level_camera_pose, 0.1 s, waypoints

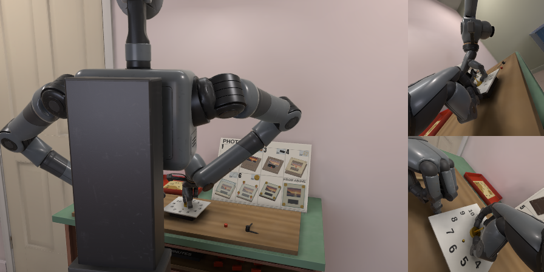R -57 537 1211, -1 100 0, -10 0 99, 9, tips 15 28 107, 25 62 109, 6 45 63, -14 43 57. L -160 534 1198, 61 79 8, -78 62 -10, 0, tips 23 -44 81, 23 -46 123, 6 -44 75, -13 -40 66. Base. Camera 1406, 0 21 98, 100 -1 0
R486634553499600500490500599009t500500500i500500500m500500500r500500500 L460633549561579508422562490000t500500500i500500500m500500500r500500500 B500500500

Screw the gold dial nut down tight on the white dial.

R486634553499600500472500596000t504507497i499491496r500499500 L460633550561579508422562489000i500499501
